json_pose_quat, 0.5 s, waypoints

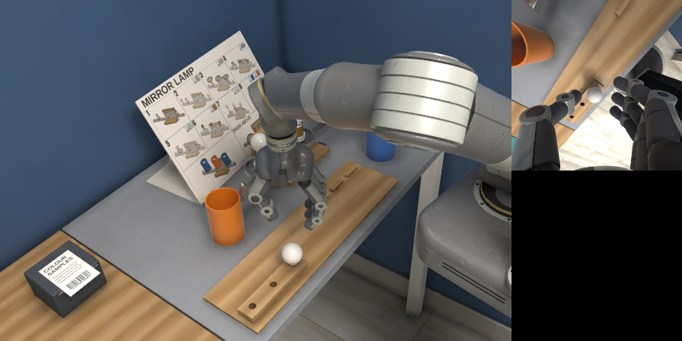R 411 219 146, -2 -3 -100, -72 -69 4, 53, tips 0 -39 176, 30 37 178, 0 37 178, -30 37 178. Base. Camera -240 796 948, 62 -48 -62, -66 -74 -9
{"arm": {"position": [0.411, 0.219, 0.146], "rotation": [0.019, 0.919, -0.394, -0.002], "gripper": 0.053, "thumb": [0.000, -0.039, 0.176], "index": [0.030, 0.037, 0.178], "middle": [0.000, 0.037, 0.178], "ring": [-0.030, 0.037, 0.178]}, "base": [0.000, 0.000, 0.000]}

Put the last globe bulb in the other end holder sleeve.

{"arm": {"position": [0.385, 0.247, 0.113], "rotation": [0.019, 0.937, -0.348, -0.006], "gripper": 0.054, "thumb": [0.000, -0.040, 0.176], "middle": [0.000, 0.038, 0.178], "ring": [-0.030, 0.038, 0.178]}}
